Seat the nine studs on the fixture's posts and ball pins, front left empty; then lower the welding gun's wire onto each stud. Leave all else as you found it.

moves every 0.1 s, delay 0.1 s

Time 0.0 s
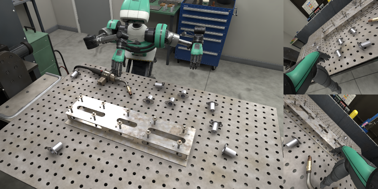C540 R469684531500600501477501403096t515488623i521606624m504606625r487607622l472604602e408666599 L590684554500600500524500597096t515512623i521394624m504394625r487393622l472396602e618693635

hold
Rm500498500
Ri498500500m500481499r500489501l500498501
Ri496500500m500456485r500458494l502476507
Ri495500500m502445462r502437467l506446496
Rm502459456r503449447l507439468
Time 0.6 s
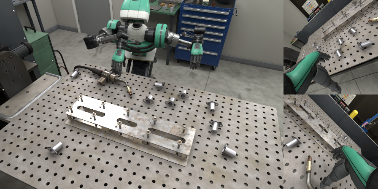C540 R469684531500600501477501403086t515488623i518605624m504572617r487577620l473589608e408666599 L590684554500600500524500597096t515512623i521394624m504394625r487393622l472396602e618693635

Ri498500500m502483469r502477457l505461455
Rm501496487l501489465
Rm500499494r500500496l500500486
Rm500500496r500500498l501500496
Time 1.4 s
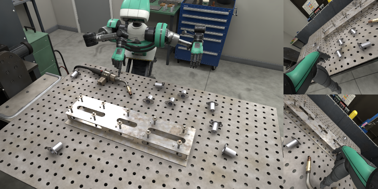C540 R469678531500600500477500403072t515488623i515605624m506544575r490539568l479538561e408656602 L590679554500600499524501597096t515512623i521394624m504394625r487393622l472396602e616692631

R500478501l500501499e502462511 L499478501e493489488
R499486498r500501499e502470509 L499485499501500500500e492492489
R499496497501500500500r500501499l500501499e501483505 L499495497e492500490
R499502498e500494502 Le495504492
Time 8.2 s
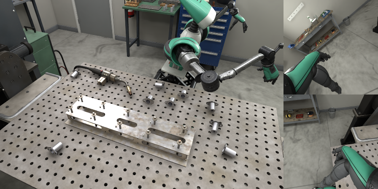C540 R691678499514577562556545431072t515488623i515606624m506544575r490540566l479539559e597665474 L710672671501600500408501539096t515512623i521394624m504394625r487393622l472396602e643690705

R436518444523533514500e436505490
R430521452525536519500e436500496
R426521461525538524500e439491501
R424517470525539529500e444483505
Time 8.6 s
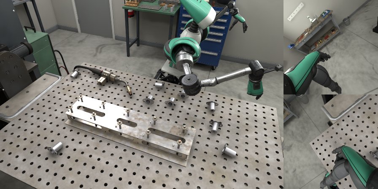C540 R665685478534559573509576435072t515488623i515606624m506544575r490540566l479539559e570668470 L710672671501600500408501539096t515512623i521394624m504394625r487393622l472396602e643690705

R426511480523538531500e453475508
R432503488519536532500e461471510
R439496495516533532500e470466512
R447491500513530531500e478463512
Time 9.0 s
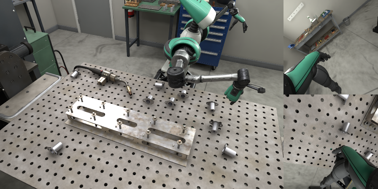C540 R637688471549555567449581472072t515488623i515606624m506544575r490540566l479539559e549658473 L710672671501600500408501539096t515512623i521394624m504394625r487393622l472396602e643690705

R456488505510527530500e487464511
R464484507507523528500e493466511
R471483509505519525500e498468510
R478485510504516523500e502471509
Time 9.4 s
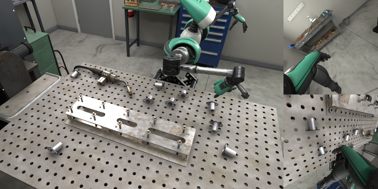C540 R618682473547569555415551509072t515488623i515606624m506544575r490540566l479539559e542639479 L710672671501600500408501539096t515512623i521394624m504394625r487393622l472396602e643690705

R484486510503513519500e504475508
R488489509502510516500e505480507
R492491507501507512500e505485505
R495494505500504508500
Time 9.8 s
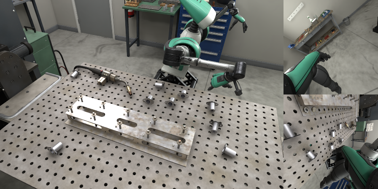C540 R613678476539577550408532523072t515488623i515606624m506544575r490540566l479539559e543631482 L710672671501600500408501539096t515512623i521394624m504394625r487393622l472396602e643690705

hold
hold
R500500500501500500500
hold
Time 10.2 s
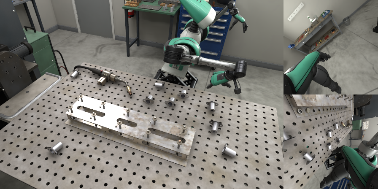C540 R612677477537579549407527525072t515488623i515606624m506544575r490540566l479539559e544629483 L710672671501600500408501539096t515512623i521394624m504394625r487393622l472396602e643690705

hold
R500511500t500505501i500495501e501495502
R500523500t500511502i500490502e503493503
R500537500t500512501i500488501e503499499
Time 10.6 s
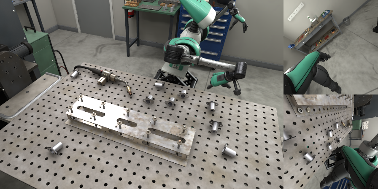C540 R612680477537579550407527526067t515491624i515602625m506544575r490540566l479539559e544628483 L710672671501600500408501539096t515512623i521394624m504394625r487393622l472396602e643690705

R500546500t500513500i500487500
R500550500t500510500i500489500
R499550500t500511500i500488500
R500541500t500506500i500495500
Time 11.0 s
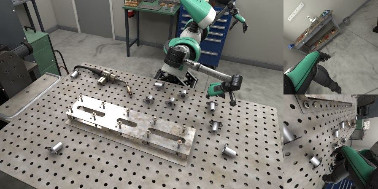C540 R612698477536578550407527526044t515506625i516586625m506544575r490540566l479539559e545631481 L710672671501600500408501539096t515512623i521394624m504394625r487393622l472396602e643690705

R500531500t500504500i500495500
R500517500t500503500
Rt500503500
R499500500t500499500
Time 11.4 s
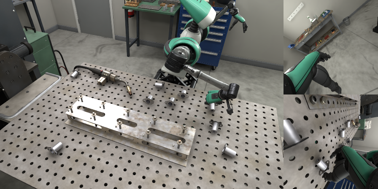C540 R613709477537578550407527526035t515512625i516580626m506544575r490540566l479539559e547636478 L710672671501600500408501539096t515512623i521394624m504394625r487393622l472396602e643690705

Rt500506499i500492499m500500499r500500499l500500499
R500501500t500502500i499500500m500500499l500499500
R501506501500500501500t500506500i500496500l501500500
R502511501500500503500t500499500i500504500m500500501l500500501
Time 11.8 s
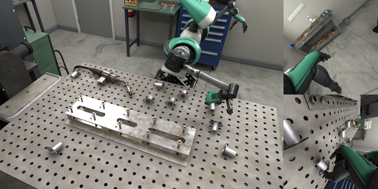C540 R612710477537579550407527526030t515516624i515577625m506544574r490540566l478539559e547636478 L710672671501600500408501539096t515512623i521394624m504394625r487393622l472396602e643690705

R504517502500499505500r500500501
R504520502500499505500t500502500i500497500
R504518503t500505500
R503514504500500501500
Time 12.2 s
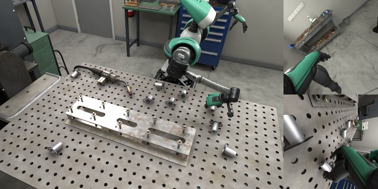C540 R614717478531581551405521525028t515517624i515576625m506544575r490540566l478539560e549643475 L711672671501600500408501539096t515512623i521394624m504394625r487393622l472396602e643690705

R502510504t500505500i500495500
R501508502t500504500i500495500
Rt500504500i500495500e501499500
Rt500504500i500495500
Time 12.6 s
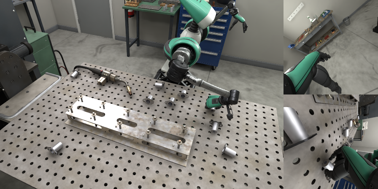C540 R614721479531581551405521525019t515522624i515570625m506544575r490540566l478539560e550648474 L710672671501600500408501539096t515512623i521394624m504394625r487393622l472396602e643690705

Rt500504500i500495500
Rt500504500i500495500
R500500501t500504500i500501500
Rt500508498i501492498m500500499r500500499l501500499
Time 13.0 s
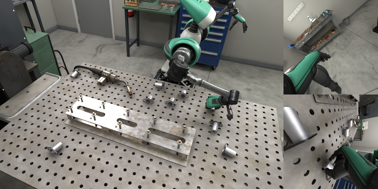C540 R614721479531581550405521525014t516526625i515567626m506544575r490540566l478539560e550647474 L710672671501600500408501539096t515512623i521394624m504394625r487393622l472396602e643690705

R501500501t501517495i502482494m500500497r500500497l501500497
R500499501t502524492i504473490
R500498501500501501500t502524492m500500497r500500497l501500497
R500496501498504504500t502525491i504474490m500500497r500500497l501500497
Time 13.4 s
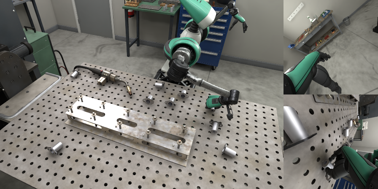C540 R614721479531581551405521525010t515529624i516563625m506544572r490540564l479539557e550647474 L710672671501600500408501539096t515512623i521394624m504394625r487393622l472396602e643690705

R501494502496507507500t504525491i503477491m500500497r500500497
R501493504495510510500t504515495i502487495m500500497r500500497l500500498
R501492505494513512500t504506498i501496498m500500497r500501497l500501498
R501492505494514512500t502502500i500499500m500500497r500501498
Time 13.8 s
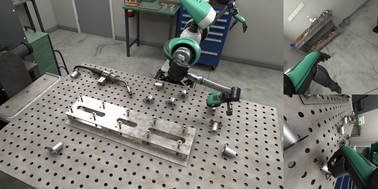C540 R614718480527586543407512534000t514541621i517551621m506544568r490540560l479539554e551646474 L710672671501600500408501539096t515512623i521394624m504394625r487393622l472396602e643690705

R501491505493513512500t502504500i500497500r500502499l500501499
R500491505493513512500t501496504i499506504m500500508r500500507l500499506
R501491505494513512500t500498503i499505503
R501491504494514512500t500500502i499502502
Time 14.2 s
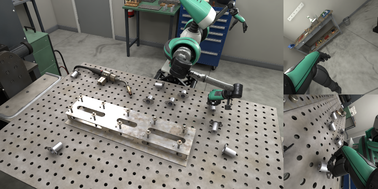C540 R615715482518594529414500551000t515539623i516555624m507543571r490540562l479539556e553643474 L710672671501600500408501539096t515512623i521394624m504394625r487393622l472396602e643690705

R501492504494514513500t500504501i500497501e513483502
R501492504493513513500t500505500
R502493505493513512500i501495500
R502495505494513512500t501513495i502486495m500500498r500500499l500500499
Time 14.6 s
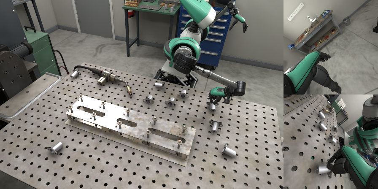C540 R615712483504598518426491567000t515541625i516554626m506544575r490540566l479539559e558637474 L710672671501600500408501539096t515512623i521394624m504394625r487393622l472396602e643690705

R501496504494513512500t503523490i505476489m500500497r500500497l500500497
R501497503494513512500t503522491i504480491m500500497l501500497
R502497503494513512500t501507498i501496499m500500497r500500497
R502497504494514512500t502507497i502494498m500500497r500500497l501501498
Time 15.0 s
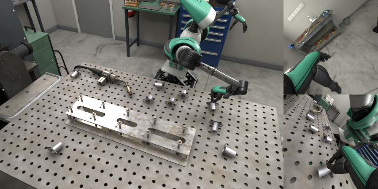C540 R615710484487599509444486582000t514542624i517552626m506544571r490540563l479539556e566630476 L710672671501600500408501539096t515512623i521394624m504394625r487393622l472396602e643690705

R502497504493514512500t501504498i501496498m500500497l500500498
R501498503493513512500t501503498i501496498m500500497r500501498l500501498
R501498503493513512500r499501499
R502499503494513512500l500501500
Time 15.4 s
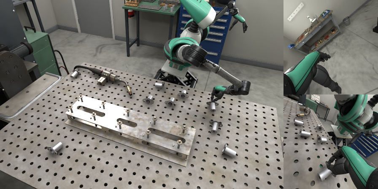C540 R615709486473596503461486591000t514542624i517553625m506544568r491541560l479540554e570627477 L710672671501600500408501539096t515512623i521394624m504394625r487393622l472396602e643690705

R502499503494513512500
R502501503494513512500m500500501
R501503503493513512500i500496499
R501504503493513512500
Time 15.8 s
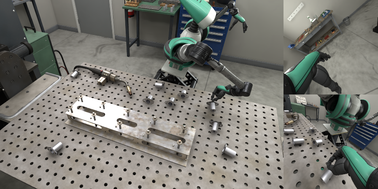C540 R615709487455589501483490598000t515542623i518553626m506544568r490541560l479541554e578625479 L710672671501600500408501539096t515512623i521394624m504394625r487393622l472396602e643690705

R501504503493513512500
R502505503493513512500
R502505502494513511500i501496499e509503500
R501506502494513511500e504509496
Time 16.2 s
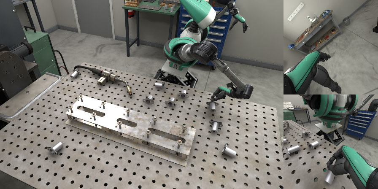C540 R615711488442581502500498600000t515541624i517553626m506544568r490541560l479541554e583624480 L710672671501600500408501539096t515512623i521394624m504394625r487393622l472396602e643690705

R500508502494512510500e505509496
R500509502495509509500t500503499
R501507501497507506500i500497499
R500505501498504503500t500495500i500505501m500500501r500500502l500500501
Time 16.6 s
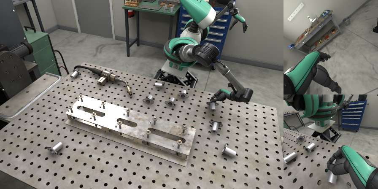C540 R615714489432573506515506599000t514541624i518552626m506544568r490541560l479541554e586627479 L710672671501600500408501539096t515512623i521394624m504394625r487393622l472396602e643690705

R500502500t500481501i498519502m500499504r500499504l501498503
Rt500472500i498527501m500500505r500499505l500498503
R500500500t500476500i498523499m500500505r500499503l500500503
Rt500487499m500500502r500500502l500500502
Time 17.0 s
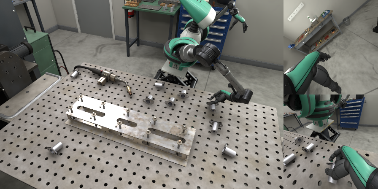C540 R615715489431572507518508598023t514520624i516574628m506544573r490540564l478539557e587627479 L710672671501600500408501539096t515512623i521394624m504394625r487393622l472396602e643690705

Rt500496500i499504499m500500501
Rl501500501
hold
R500498500500501496500i500499499
R499496500500502492500t500501500
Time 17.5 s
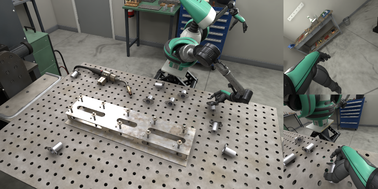C540 R615715489431572507518507598035t514513624i515581626m506544574r490540566l479539559e587627479 L710672671501600500408501539096t515512623i521394624m504394625r487393622l472396602e643690705

R499495499499502488500t501502500i500499499
R499494499499502485500
R499494499499503484500
R499494500499503484500
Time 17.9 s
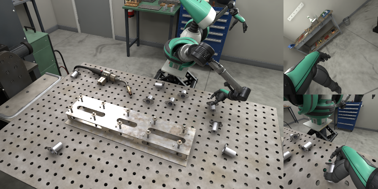C540 R616713489443582508521506598033t515514624i515579625m506544574r490540566l479539559e577625478 L710672671501600500408501539096t515512623i521394624m504394625r487393622l472396602e643690705

R499494500499503484500
R499494500499503484500
R499495500499502486500
R499496500499502489500
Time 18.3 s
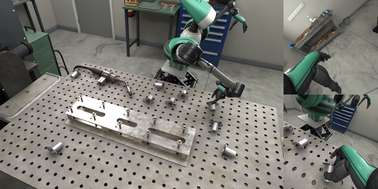C540 R616711489464593508527502596032t515514624i515579625m506544574r490540566l479539559e562625479 L710672671501600500408501539096t515512623i521394624m504394625r487393622l472396602e643690705

hold
hold
hold
hold
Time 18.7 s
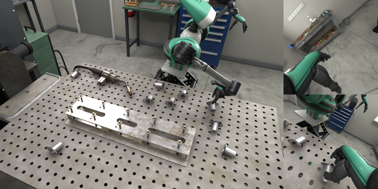C540 R616711489473596508529500596032t515514624i515579625m506544574r490540566l479539559e557625480 L710672671501600500408501539096t515512623i521394624m504394625r487393622l472396602e643690705

R501491499
R502481499
R503473499500501500500
R503473498501503500500
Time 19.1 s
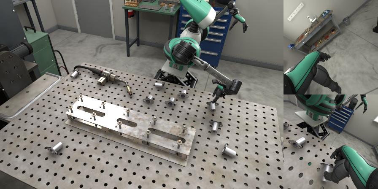C540 R616707488473596508529500596032t515514624i515579625m506544574r490540566l479539559e556623481 L710672671501600500408501539096t515512623i521394624m504394625r487393622l472396602e643690705

R502479495502507501500
R501488492504512503500
R500496490505516504500
R499500489506518504500
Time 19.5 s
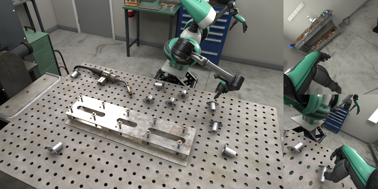C540 R617699487473595513538498593032t515514624i515579625m506544574r490540566l479539559e554621483 L710672671501600500408501539096t515512623i521394624m504394625r487393622l472396602e643690705

R498501490506518504500
R498500490506518504500
R498500490506518505500
R498501490506519505500
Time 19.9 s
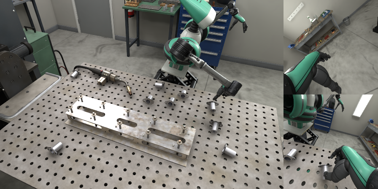C540 R617698483473592528560493580032t515514624i515579625m506544574r490540566l479539559e553622483 L710672671501600500408501539096t515512623i521394624m504394625r487393622l472396602e643690705

R498502490505518504500
R498501491505518504500
R498501492505518504500
R498502493506518503500
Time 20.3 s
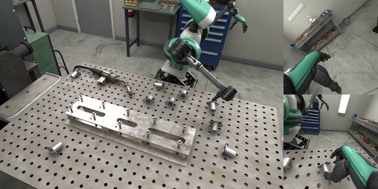C540 R616699479477587543579492561032t515514624i515579625m506544574r490540566l479539559e551622484 L710672671501600500408501539096t515512623i521394624m504394625r487393622l472396602e643690705

R499503493506518503500
R499503493506519504500
R498502493505519504500
R498502493505519503500
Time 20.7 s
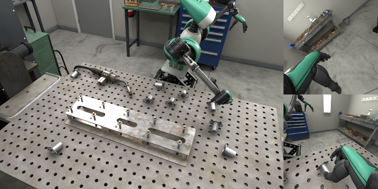C540 R616700477485582555593492537032t515514624i515579625m506544574r490540566l479539559e549621485 L710672671501600500408501539096t515512623i521394624m504394625r487393622l472396602e643690705

R498503494505518503500
R498503494505518503500
R498503494506519504500
R498503494506519504500
